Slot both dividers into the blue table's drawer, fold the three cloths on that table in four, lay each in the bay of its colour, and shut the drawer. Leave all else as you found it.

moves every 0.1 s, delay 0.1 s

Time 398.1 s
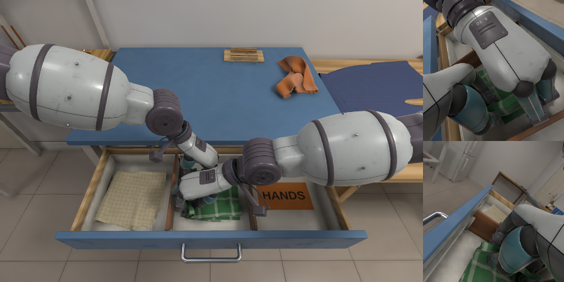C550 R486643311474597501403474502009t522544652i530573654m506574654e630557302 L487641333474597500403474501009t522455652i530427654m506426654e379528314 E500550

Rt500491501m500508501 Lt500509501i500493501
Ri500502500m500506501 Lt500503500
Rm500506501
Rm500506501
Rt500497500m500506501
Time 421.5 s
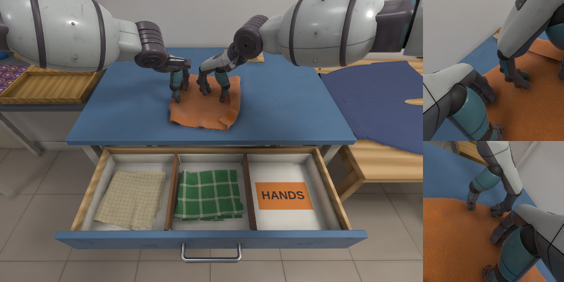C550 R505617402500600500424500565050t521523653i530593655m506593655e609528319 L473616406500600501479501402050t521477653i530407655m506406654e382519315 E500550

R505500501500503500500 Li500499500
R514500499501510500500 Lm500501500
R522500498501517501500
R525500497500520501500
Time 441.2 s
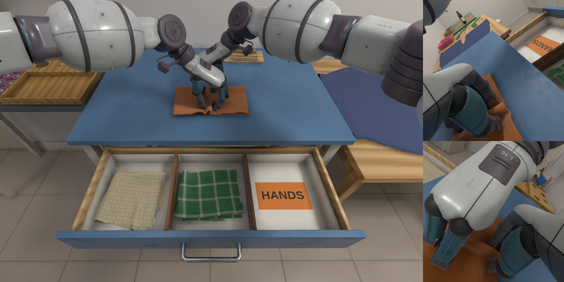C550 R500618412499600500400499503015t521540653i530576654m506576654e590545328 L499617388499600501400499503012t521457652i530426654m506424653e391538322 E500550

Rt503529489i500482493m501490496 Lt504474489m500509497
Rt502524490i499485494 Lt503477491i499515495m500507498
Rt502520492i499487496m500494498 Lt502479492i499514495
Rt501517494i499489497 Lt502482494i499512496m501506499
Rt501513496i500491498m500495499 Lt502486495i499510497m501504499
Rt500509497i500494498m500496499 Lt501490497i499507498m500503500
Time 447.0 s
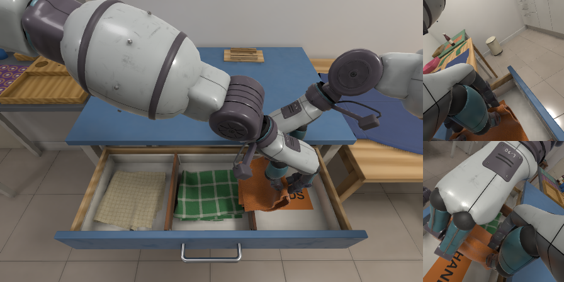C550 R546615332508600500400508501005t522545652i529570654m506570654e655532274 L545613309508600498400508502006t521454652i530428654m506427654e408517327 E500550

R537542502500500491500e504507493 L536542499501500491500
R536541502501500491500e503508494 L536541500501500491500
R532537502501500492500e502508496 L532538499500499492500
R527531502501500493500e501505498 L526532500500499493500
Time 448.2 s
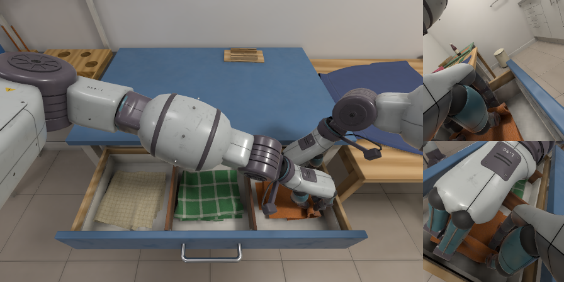C550 R569640332526597500403526501005t523544652i530570654m506569653e658539269 L568639309526597499403526502006t520453652i530428654m506426654e422560330 E500550

Rt499497500i500506501m500508501 Lt501505500i500496500m500496500
Rt499489501i500512501m500513501 Lt501512501i500489500m500491500
Rt498488501i500512501m500512501 Lt502513501i500489500m500492500
Rt499490501i500510501m500509501 Lt502511501m500494500
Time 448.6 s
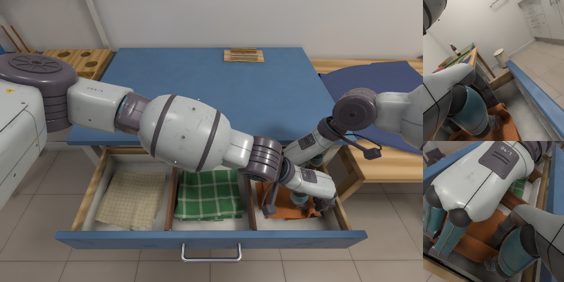C550 R569640332526597500403526501020t522538653i530578654m506579654e658539269 L568639308526597499403526502021t521461653i530421654m506420654e421560330 E500550

Rt500496500i500507500m501506500 Lt501508501i500498501m500498501
Rt500499500m501504501 Lm500500501
Rt500501500 Lm500501500
Ri500502501m500501501 Lt501502500
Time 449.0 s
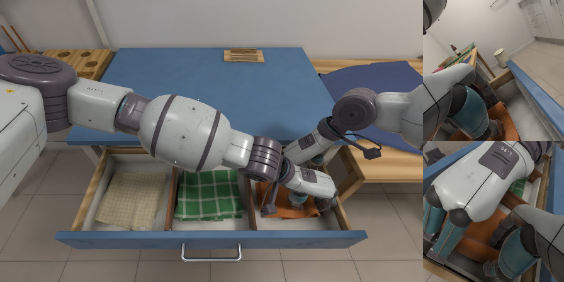C550 R569640333526597500403526501033t521532653i530585654m506586655e658539269 L568639309526597499403526502033t521470653i530417655m506417655e421560330 E500550

Lt501501500
Rm500499500
Ri500501501 Lt501500500
Rm500499500
Ri500500501m499499500 Lt500499500
Rm499499500 L500501501
Ri500501500m500499500
Ri500501499m500499500 Lt500499501
Rm500499500
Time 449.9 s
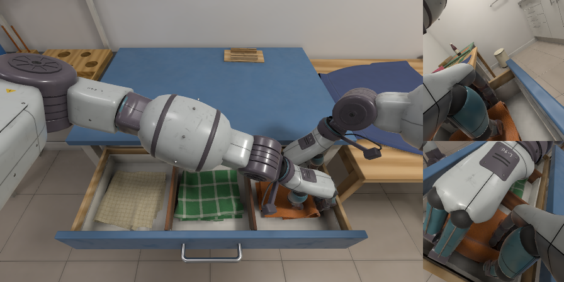C550 R569640332526597500403526501031t521532653i530584655m506584654e658539269 L568639309526597499403526502031t522469653i530417655m506417655e422560330 E500550

Lt500499500
Ri500500501
R501493500i500500501 L500492501
R501478500 L500478501t499499500
R500464500 L501464500501500500500e499470505
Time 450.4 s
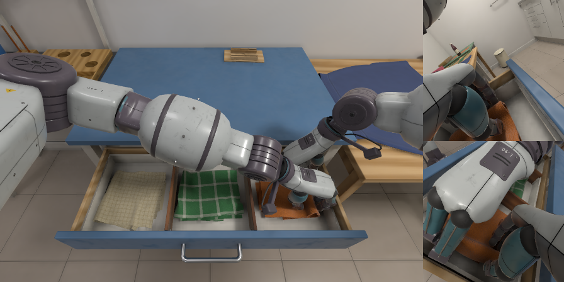C550 R569640332526597500403526501031t521532653i530584655m506583654e658538269 L568638309526597499403526502030t522467653i530417655m506417655e421559330 E500550

R500456500i500499499e503485493 L500456499
R500453500e503483493 L500452499
R500451500e503483493 L499451500t500501500
R501453500499501500500 L495453501499499500500
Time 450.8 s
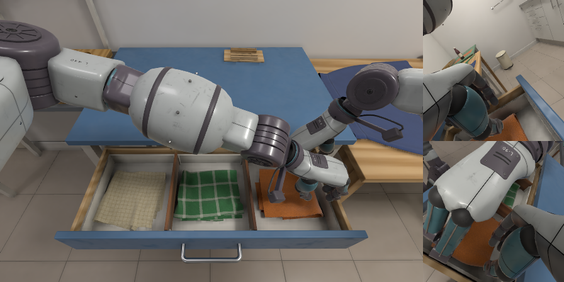C550 R569623333526597501403525501030t521532653i530583654m506583654e660533265 L568622309526597500403526502029t521467654i530417655m506417655e421546332 E500550

R502454500500503501500 L488454504499497501500
R504460500501506502500 L475460508499495502500
R507469499502509504500 L462470512499492502500e463470486
R509480499502511505500 L452479515499490503500
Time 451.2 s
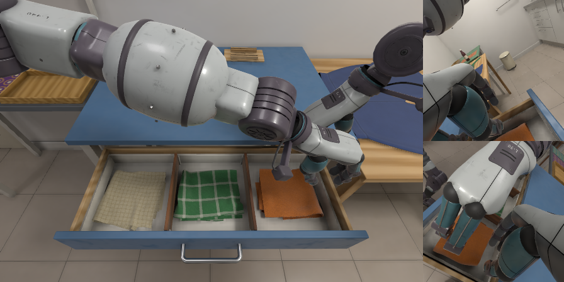C550 R570604332524597500403524505030t521532653i530583654m506583654e662528260 L563603310525597500403525498030t521468654i530417655m506417655e415530330 E500550

R510486499502511506500 L448485517498489503500
R510490498503511506500 L447489517498489503500
R510488499503512506500 L447489517498489504500
R510488499503512506500 L447488517498489504500
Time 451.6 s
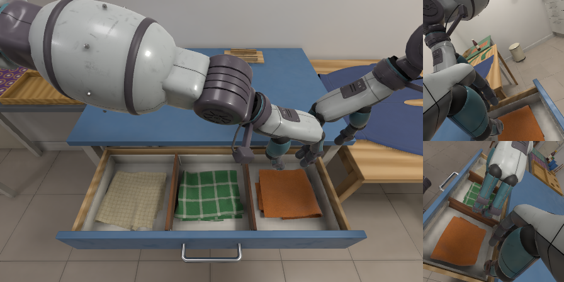C550 R573599332516599501403516521030t521532653i530583654m506583654e666530249 L543597317522598502404522483030t521468654i530417655m506417655e394525322 E500550

R509490498503512506500 L447488517498489504500e457481469
R508492498504512507500 L447488518499489504500e459479467
R506494498504513507500 L448488519499489504500e461484466
R505495499504513507500 L448487519498488504500e463488465
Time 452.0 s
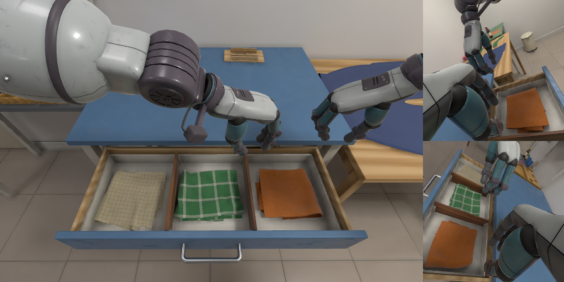C550 R577593331507600504409504540030t521532653i530583654m506583654e670533235 L518590325516599503407516466030t521468654i530417655m506417655e371516306 E500550

R502499498503513507500 L448487520498487505500e464490465
R501501498504514507500 L448487521498487505500e467491465
R500503498504514507500 L448487521498487505500e472493466
R500503498504514507500 L448486521498487505500e473495466
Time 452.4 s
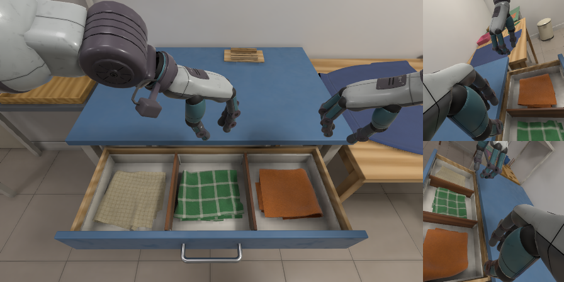C550 R577592331499600508417495555030t521532653i530583654m506583654e671536228 L500585332512599503413512452030t521468654i530417655m506417655e360514295 E500550

R499504497504514507500 L449486521498486505500e476497468
R498504497504514508500 L449486522498486505500e478496469
R498505498504514508500 L448486522498486505500e481498471
R498504498504513507500 L452487520498488504500e484500474
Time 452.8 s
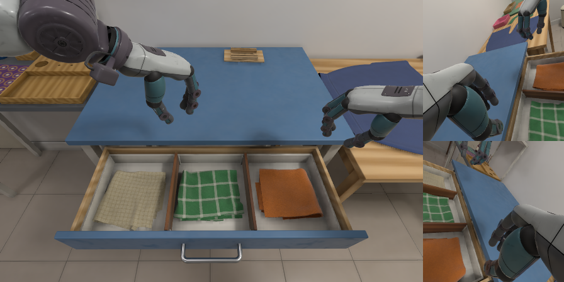C550 R577593330491599514431484570030t521532653i530583654m506583654e672538219 L479579341506600502424506436030t521468654i530417655m506417655e349512281 E500550

R498503498504512506500 L458488518499489504500e488500479
R499502498503508504500 L470493513499492504500
R500501499502504502500 L485496507
L497500503500499501500
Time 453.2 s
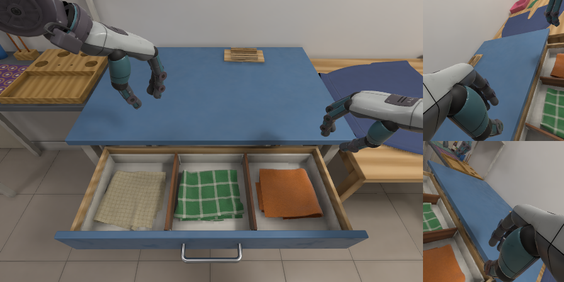C550 R576594330486597520445475580030t521532653i530583654m506583654e672540213 L462574348501600501434501425030t521468654i530417655m506417655e344513272 E500550

L501501501
hold
hold
R500500500i500501500
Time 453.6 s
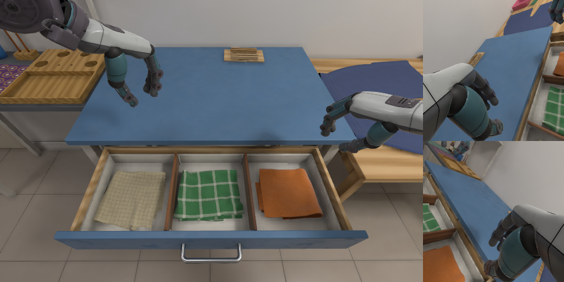C550 R576594330486597521446474580030t521532653i530583654m506583654e672540212 L461574348500600501435501424030t521468654i530417655m506417655e343513272 E500550

Rt518508500i501514502m500507502
Rt549529490i503543498m500535506
Rt561552472i505572481m500573495
Rt543567453i506572466m501587475
Rt502569446i504541475m501559473
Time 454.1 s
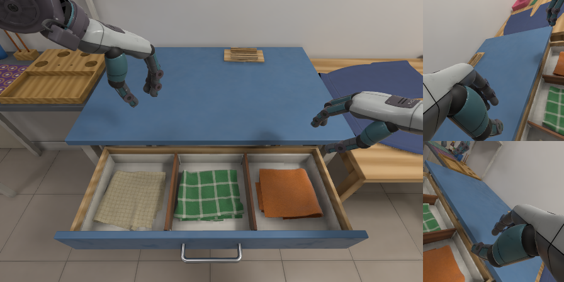C550 R576595330486597521446474580046t571559644i533629652m505623660e672540212 L461574348500600501435501424030t521468654i530417655m506417655e343513272 E500550

Rt485545465i502516487
Rt488518486i501507494m500510490
Rt499497504i497493508m500497502
Rt497482513i489455529m499453522
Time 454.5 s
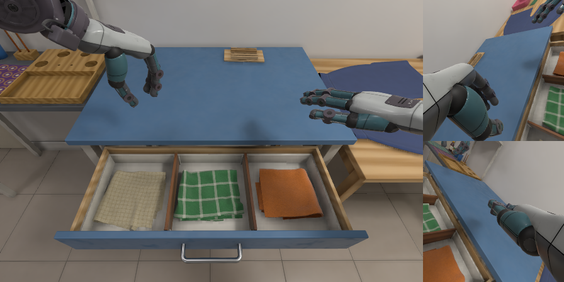C550 R576594330486597521446474580032t576626592i537673624m506683632e672540212 L461574348500600501435501424030t521468654i530417655m506417655e343513272 E500550

Rt486466516i489414534m500393508
Rt470453508i495405516m502387462
Rt461450494i499439501m503429439
Rt471463491
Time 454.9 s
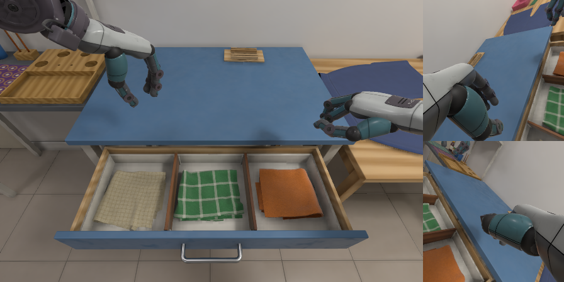C550 R576595330486597521445474580000t560593610i525591659m506576637e672540212 L461574348500600501435501424030t521468654i530417655m506417655e343513272 E500550

Ri500495499
Rt489492496i499503501m500499496
R499501499500499500500t489493497i499506500
R491507495500493500500t489490498
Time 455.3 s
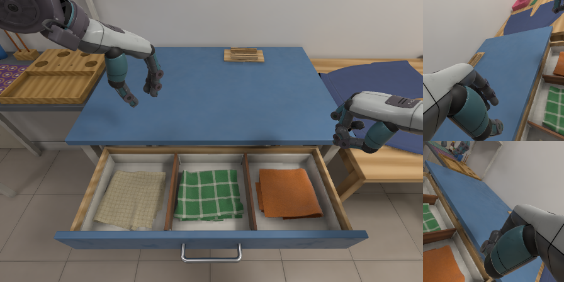C550 R576594330486597521446474580000t544565605i528549649m508554594e672540212 L461574348500600501435501424030t521468654i530417655m506417655e343513272 E500550

R482514491499486500500t487488497i497511502
R477519488499482500500t488486500i496517505
R475519488499481500500
R474519487500480500500t488485501i495522508
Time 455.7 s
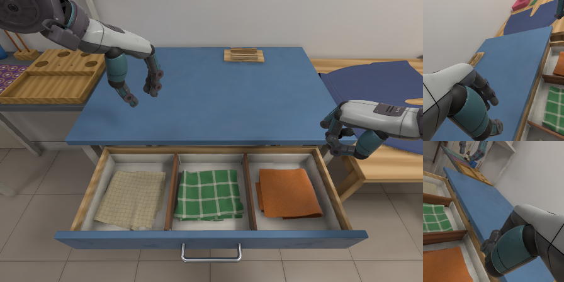C550 R570599326483597518433475570000t544567606i530539641m508554593e672540216 L461574348500600501435501424030t521468654i530417655m506417655e343513272 E500550

R474519486500480501500t491492498i496516504
R475520486499480501500t497498497i498504501
R474520487499480500500t498500496i499501502
R473521487499480500500e495496537
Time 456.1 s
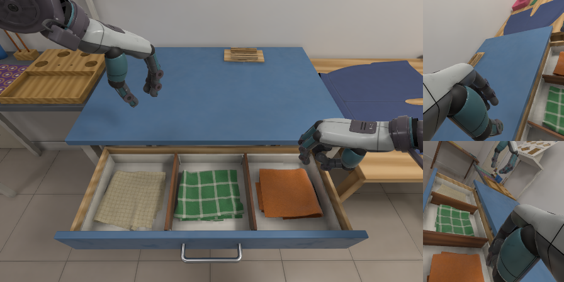C550 R558608320478597512415475546000t531552604i526563650m508554593e671539229 L461574348500600501435501424030t521468654i530417655m506417655e343513272 E500550

R472524487499481500500t499501498i499498501e493496539
R473531488500483501500i500498501e491500540
R474539488499486501500t500501498i499504503
R479542491499491500500i500499501 L500500500
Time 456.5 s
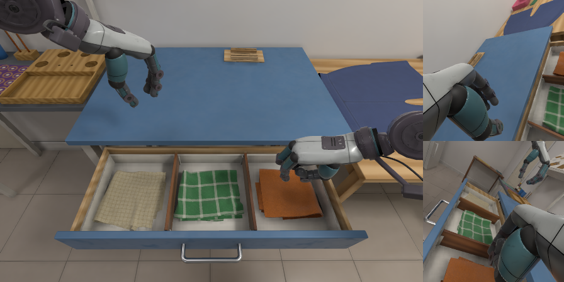C550 R548617316475597507407475526000t530553602i526561652m508554593e669539241 L461575348500600501435501424030t521468654i530417655m506417655e344513272 E500550

R483542493500496500500t500501499
R489538495e492510521
R493531497t500501499i500501501e494507516
R497522499i500501501
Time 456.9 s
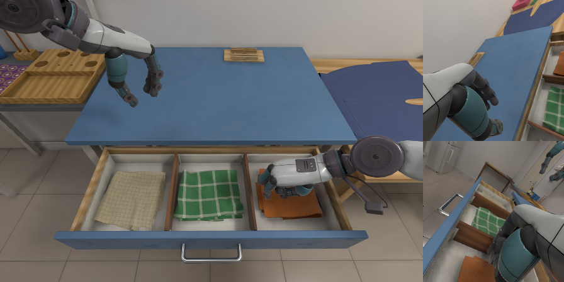C550 R540634312475597504405475518000t530554600i526561653m508554593e665543253 L461574348500600501435501424030t521468654i530417655m506417655e344513272 E500550

R499517499i500500501
R500515500i500497500
R500513500
R500508500
